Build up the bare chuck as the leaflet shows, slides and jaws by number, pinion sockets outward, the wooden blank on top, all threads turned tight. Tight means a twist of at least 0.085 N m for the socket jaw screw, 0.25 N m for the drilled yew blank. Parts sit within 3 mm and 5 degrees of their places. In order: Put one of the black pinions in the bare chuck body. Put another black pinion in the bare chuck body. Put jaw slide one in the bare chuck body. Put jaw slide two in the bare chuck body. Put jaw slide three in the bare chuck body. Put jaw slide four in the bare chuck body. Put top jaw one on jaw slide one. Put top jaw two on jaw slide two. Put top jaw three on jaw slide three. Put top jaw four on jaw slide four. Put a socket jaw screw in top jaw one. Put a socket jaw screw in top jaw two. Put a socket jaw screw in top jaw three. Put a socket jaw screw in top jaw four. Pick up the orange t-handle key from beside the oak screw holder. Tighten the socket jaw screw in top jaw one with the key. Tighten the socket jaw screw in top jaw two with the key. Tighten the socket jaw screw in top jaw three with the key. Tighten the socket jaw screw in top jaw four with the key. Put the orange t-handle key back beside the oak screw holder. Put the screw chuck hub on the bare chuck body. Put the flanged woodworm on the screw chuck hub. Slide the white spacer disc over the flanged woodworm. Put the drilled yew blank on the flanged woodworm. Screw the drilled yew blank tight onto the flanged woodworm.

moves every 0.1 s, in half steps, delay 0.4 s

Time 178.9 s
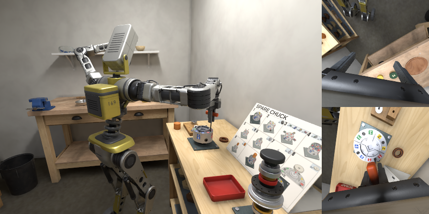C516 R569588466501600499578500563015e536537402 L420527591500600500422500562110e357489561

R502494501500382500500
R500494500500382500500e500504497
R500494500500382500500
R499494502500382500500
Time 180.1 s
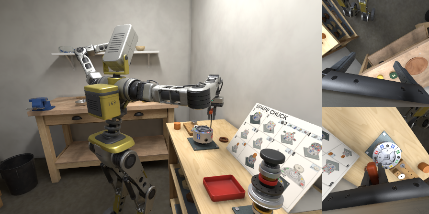C516 R569584466500600501406500535015e536536402 L420526591500600500422500562110e357489561

R498496499500382500500
R498494499500382500500
R498494499500382500500
R500494500500382500500
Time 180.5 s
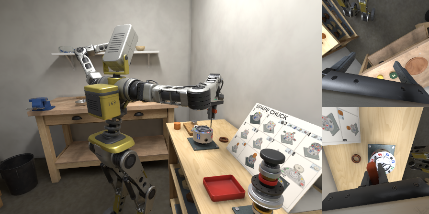C516 R569583466499600501412500452015e536537402 L420526591500600500422500562110e357489561

R500496500500390500500
R500498500500430500500
hold
R500500500500496500500
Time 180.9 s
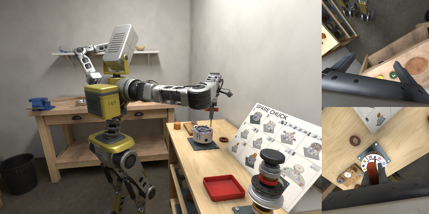C516 R569582466498600500489500401015e537537403 L420527591500600500422500562110e357489561

hold
hold
R500522500
R500542500
